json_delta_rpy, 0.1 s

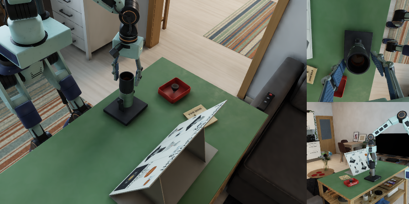R 486 107 946, 0 -1 -100, -93 -37 1, 73. Base. Camera 1016 -513 1670, -37 58 -72, 79 61 9

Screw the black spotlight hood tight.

{"arm": {"rotation": {"roll": 0.2, "pitch": 0.1, "yaw": 11.7}}}
